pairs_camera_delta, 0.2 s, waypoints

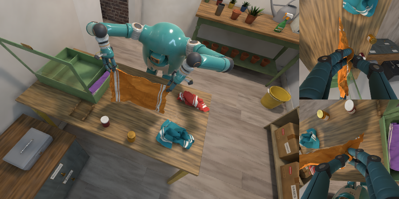R -233 -182 953, 11 76 64, -83 -29 48, 0, tips 0 -7 146, 12 4 147, -12 2 146. L 109 -61 903, -44 56 71, -29 66 -70, 0, tips 0 6 145, 12 -3 147, -12 -5 147. Base. Camera 1021, 9 -57 -81

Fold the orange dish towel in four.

R: position x=-4 y=+15 z=+21 rotation rx=+1.1 ry=-1.1 rz=-0.9 grip=+1 thumb thumb_x=+0 thumb_y=+24 thumb_z=-14 index index_x=+0 index_y=-19 index_z=-10 middle middle_x=+0 middle_y=-16 middle_z=-9 | L: position x=-2 y=+15 z=+21 rotation rx=+0.8 ry=+0.7 rz=-0.4 thumb thumb_x=+0 thumb_y=-22 thumb_z=-13 index index_x=+0 index_y=+18 index_z=-9 middle middle_x=+0 middle_y=+17 middle_z=-9 | base forward=+0 left=+0 turn_left=+0.0
